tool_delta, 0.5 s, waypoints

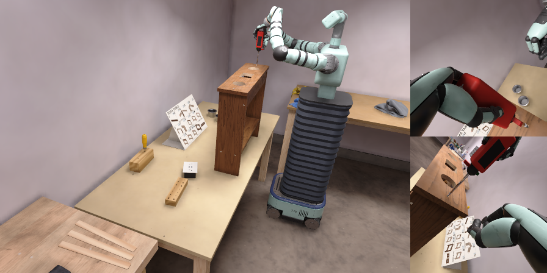R 436 440 2209, -21 96 -18, -72 -28 -63, 0, tips 29 54 86, 17 35 54, 5 34 53. L 383 325 2033, -1 100 10, 74 8 -67, 33, tips 26 -15 104, 16 -64 105, 3 -59 104. Base. Camera 1787, 2 47 88, 100 -4 0

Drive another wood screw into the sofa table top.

R499501501500500500500t500501500i500500500m500500500 L498499509499499501485t490474493i501515497m500506498 B500500500
